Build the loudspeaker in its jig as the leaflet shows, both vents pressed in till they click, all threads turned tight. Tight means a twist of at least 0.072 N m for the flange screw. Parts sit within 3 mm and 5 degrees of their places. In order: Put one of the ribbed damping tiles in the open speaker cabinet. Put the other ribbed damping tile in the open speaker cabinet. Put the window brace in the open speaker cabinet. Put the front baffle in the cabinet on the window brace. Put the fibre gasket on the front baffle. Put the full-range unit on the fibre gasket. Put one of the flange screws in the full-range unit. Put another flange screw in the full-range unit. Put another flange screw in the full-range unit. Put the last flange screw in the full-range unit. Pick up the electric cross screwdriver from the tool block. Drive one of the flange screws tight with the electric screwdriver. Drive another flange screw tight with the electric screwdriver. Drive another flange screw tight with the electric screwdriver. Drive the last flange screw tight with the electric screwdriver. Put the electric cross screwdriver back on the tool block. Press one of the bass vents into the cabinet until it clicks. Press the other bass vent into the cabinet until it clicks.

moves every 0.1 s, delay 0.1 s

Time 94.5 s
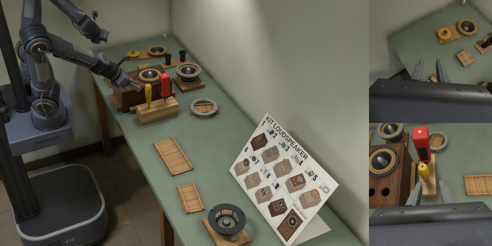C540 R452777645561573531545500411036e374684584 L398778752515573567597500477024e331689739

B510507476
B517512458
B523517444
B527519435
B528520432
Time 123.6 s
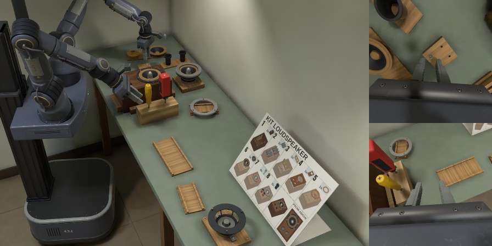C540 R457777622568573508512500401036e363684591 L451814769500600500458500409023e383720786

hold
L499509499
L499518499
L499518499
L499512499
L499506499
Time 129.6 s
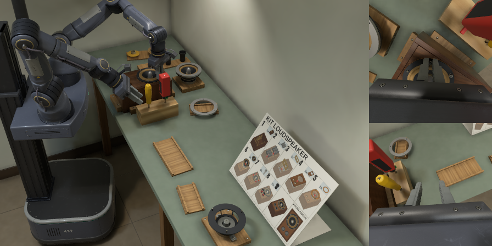C540 R457777622568573508512500401036e363684591 L473796693501600501443501418008e419721748

L499499500
hold
hold
hold
L499488499499501499500
L499477498498502498540e495495504
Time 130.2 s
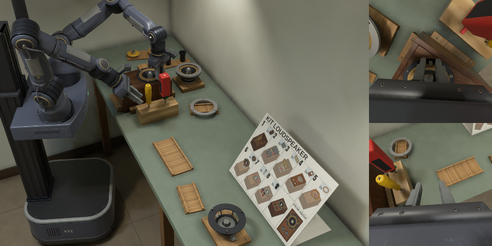C540 R457777622568573508512500401036e363684591 L473795693501600501443501418020e419721748

L500473494494505495540
L502478491491508492540
L502481489489509491540
L502482488489509491540
L501482488489509490533
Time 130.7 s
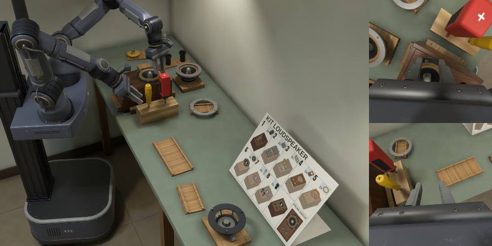C540 R457777622568573508512500401036e363684591 L474783688513598484432497427050e413718755

L501482488488510490500
L501482488488510490500
L502482488488510490500
L501482488489510490500
L501482488489510490500
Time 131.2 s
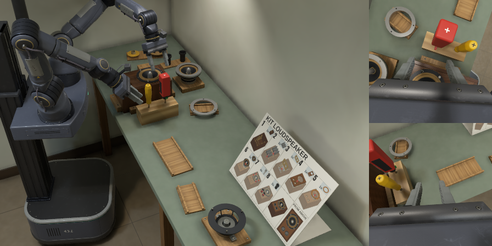C540 R457777622568573508512500401036e363684591 L476773682526588461419497441068e409719763

L500482487488509491500
L500483487488509491500
L500488488489509492500
L499495490489509493500
L499505493492506495500
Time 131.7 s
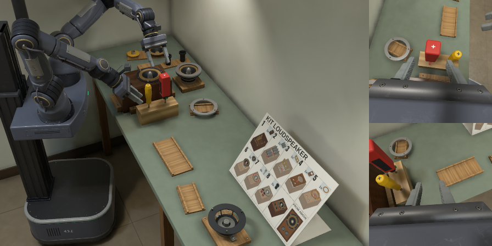C540 R457777622568573508512500401036e363684591 L476767675530573439410500456068e408726771

L499511497496503498500
L499508498
hold
hold
hold
L501510496
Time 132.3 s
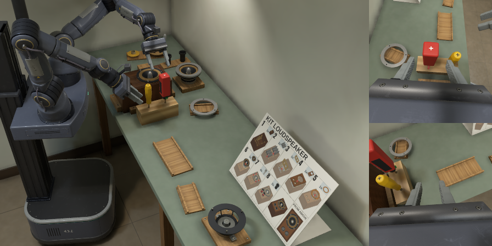C540 R457777622568573508512500401036e363684591 L476770674530571436409500458068e409730772

L503522491
L505533486
L507537484
L507532483
L507525483
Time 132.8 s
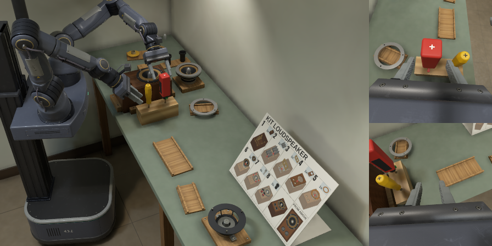C540 R457777622568573508512500401036e363684591 L479784668529571436409500458068e416737768

L506518484
L505514487
L503508493
hold
L499499500
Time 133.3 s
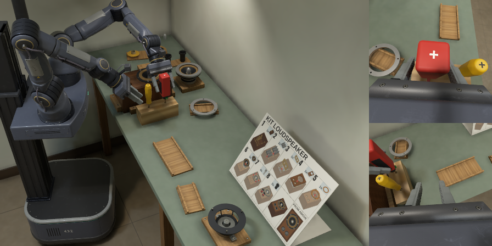C540 R457777622568573508512500401036e363684591 L482792662530571436409500458068e420740763

L498499500499500499460
L499499500499500499460
L499499500500500500460
L499499500
L499499500
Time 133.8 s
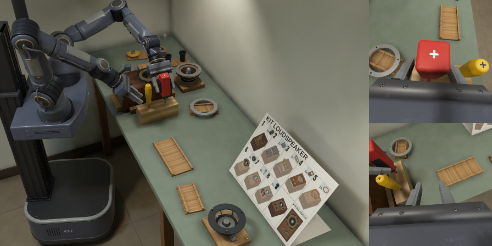C540 R457777622568573508512500401036e363684591 L482792662530570435409500458066e420740763

L499499501500500500460
L499499500500500500460
L499499500500500500490
L499499500500500500490
L499499500500500500490
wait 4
R504495509500500501500 L499486501
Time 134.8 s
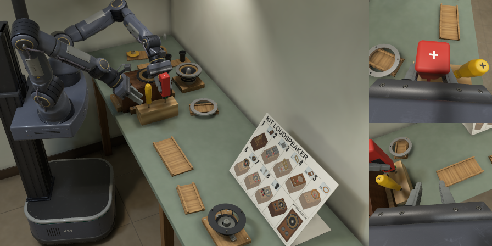C540 R457777622568573508512500401036e363684591 L482792662530571436409500458042e420740763

R508489518500501502500 L499471501
R512485527500501502500 L499456500
R513483529500501502500 L498448501500499499500
R511485526500501503500 L498444506500497499500
R507489520 L496446513500494500500
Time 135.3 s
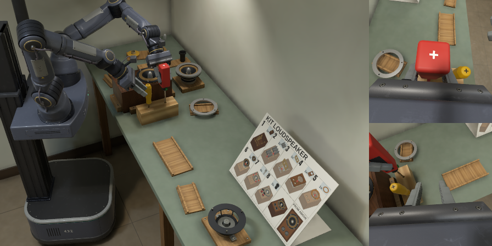C540 R462772632566575507510500401036e369685591 L482777662530571436409500458042e418733763

R503494511 L494458523499488500500
R501497504500500500500 L492470532499483500500
R499499500 L491481537500481500500
L492487538501481500500
L492493536500481500500
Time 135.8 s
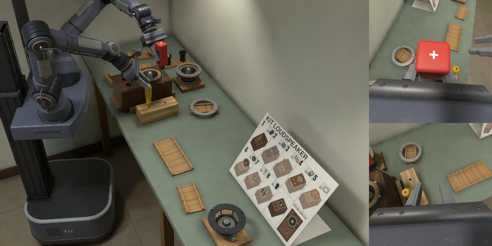C540 R465769637564577507510500400036e374685591 L479756677546570446424500435042e399713769

L492496534500482500500
L493501527500486500500
L495504518500491500500
L497503508
hold
